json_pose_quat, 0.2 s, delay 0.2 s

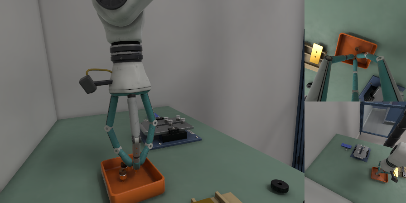R 642 -206 919, 0 0 -100, -16 -99 0, 9, tips 0 -11 198, 11 5 199, -9 5 199. Base. Camera 723 139 1111, -34 -92 -19, -93 35 -6
{"arm": {"position": [0.642, -0.206, 0.919], "rotation": [0.001, -0.997, 0.079, 0.001], "gripper": 0.009, "thumb": [0.000, -0.011, 0.198], "index": [0.011, 0.005, 0.199], "middle": [-0.009, 0.005, 0.199]}, "base": [0.000, 0.000, 0.000]}

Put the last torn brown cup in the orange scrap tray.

{"arm": {"gripper": 0.012, "thumb": [0.000, -0.012, 0.198], "index": [0.012, 0.007, 0.199], "middle": [-0.010, 0.006, 0.199]}}
